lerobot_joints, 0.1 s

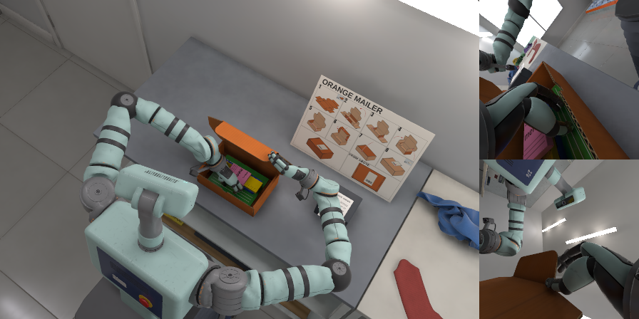R joints 73 65 -65 88 4 82 -3, 529 -105 1055, 28 96 -1, -62 19 76, 22, tips 14 23 104, 17 58 105, 4 57 105. L joints 103 53 -96 115 102 -36 1, 437 4 848, 5 -1 -100, -4 100 -1, 31, tips 13 -18 105, 18 -61 106, 4 -61 105. Torso joints 166. Base. Camera -121 -403 2300, 40 27 -87, 57 -82 1
{"right_j1.pos": 72.7, "right_j2.pos": 65.1, "right_j3.pos": -64.9, "right_j4.pos": 88.2, "right_j5.pos": 3.7, "right_j6.pos": 81.9, "right_j7.pos": -2.6, "right_grip.pos": 28, "right_thumb_x.pos": 13.6, "right_thumb_y.pos": 22.7, "right_thumb_z.pos": 104.3, "right_index_x.pos": 17.3, "right_index_y.pos": 58.1, "right_index_z.pos": 105.4, "right_middle_x.pos": 3.6, "right_middle_y.pos": 56.9, "right_middle_z.pos": 105.2, "left_j1.pos": 103.4, "left_j2.pos": 52.9, "left_j3.pos": -95.8, "left_j4.pos": 114.6, "left_j5.pos": 102.1, "left_j6.pos": -35.5, "left_j7.pos": 0.8, "left_grip.pos": 39, "left_thumb_x.pos": 12.6, "left_thumb_y.pos": -17.7, "left_thumb_z.pos": 104.6, "left_index_x.pos": 18.0, "left_index_y.pos": -61.4, "left_index_z.pos": 105.8, "left_middle_x.pos": 4.0, "left_middle_y.pos": -61.2, "left_middle_z.pos": 105.4, "t1.pos": 165.9, "forward.pos": 0.0, "left.pos": 0.0, "turn_left.pos": 0.0}

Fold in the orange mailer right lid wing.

{"right_j1.pos": 71.5, "right_j2.pos": 68.5, "right_j3.pos": -65.8, "right_j4.pos": 87.5, "right_j5.pos": 5.4, "right_j6.pos": 84.8, "right_j7.pos": 3.5, "right_grip.pos": 27, "right_thumb_x.pos": 12.6, "right_thumb_y.pos": 22.4, "right_thumb_z.pos": 104.2, "right_index_x.pos": 17.5, "right_index_y.pos": 56.0, "right_index_z.pos": 105.0, "right_middle_x.pos": 3.6, "right_middle_y.pos": 56.9, "right_middle_z.pos": 105.2, "left_j1.pos": 102.4, "left_j2.pos": 52.1, "left_j3.pos": -96.5, "left_j4.pos": 113.9, "left_j5.pos": 100.3, "left_j6.pos": -35.0, "left_j7.pos": 1.1, "left_grip.pos": 42, "left_thumb_x.pos": 14.4, "left_thumb_y.pos": -17.4, "left_thumb_z.pos": 105.0, "left_index_x.pos": 17.9, "left_index_y.pos": -68.9, "left_index_z.pos": 105.9, "left_middle_x.pos": 3.9, "left_middle_y.pos": -61.1, "left_middle_z.pos": 105.5, "t1.pos": 165.0, "forward.pos": 0.0, "left.pos": 0.0, "turn_left.pos": 0.0}
